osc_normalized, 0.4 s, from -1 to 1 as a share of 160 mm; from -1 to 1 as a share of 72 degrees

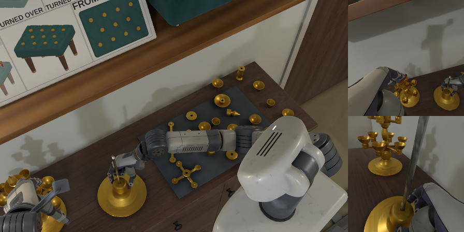R 518 126 79, -23 40 -89, 87 50 0, 29, tips 14 17 124, 15 76 125, 6 45 62, -10 43 56, -22 42 51. L 401 361 521, 0 -34 -94, -100 0 0, 96, tips 15 12 123, 21 -106 124, 4 -106 125, -13 -107 122, -28 -104 102. Base. Camera -28 391 1351, 41 -39 -83, -68 -73 1

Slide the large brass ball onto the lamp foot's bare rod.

[0.000, 0.001, -0.015, 0.000, 0.000, 0.000, 0.71, 0.000, 0.000, 0.000, 0.000, 0.000, 0.000, 0.000, 0.000, 0.000, 0.000, 0.000, 0.000, 0.000, 0.000, 0.000, 0.000, 0.000, 0.000, 0.000, 0.000, 0.000, -1.00, 0.000, 0.000, 0.000, 0.000, 0.000, 0.000, 0.000, 0.000, 0.000, 0.000, 0.000, 0.000, 0.000, 0.000, 0.000, 0.000, 0.000, 0.000]
